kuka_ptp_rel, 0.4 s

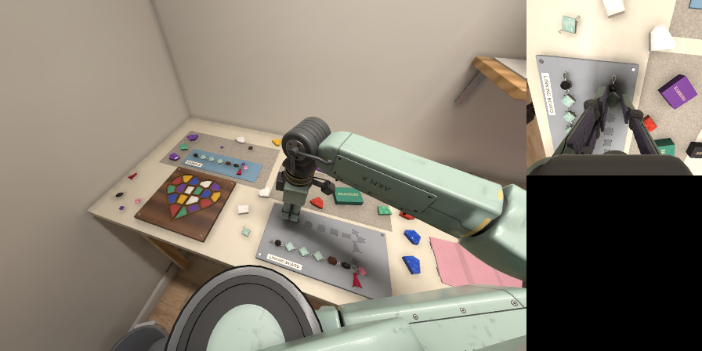R joints 103 105 -75 140 -69 87 153, 483 -145 835, 1 0 -100, 91 -42 0, 22. Torso joints 563. Base. Head -11 49. Camera 233 -15 1290, 65 -13 -75, -20 -98 0

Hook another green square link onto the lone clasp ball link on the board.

PTP_REL {A1 2.86, A2 -1.04, A3 -2.22, A4 0.82, A5 -2.13, A6 -0.92, A7 0.93}
GRIP(18.5)
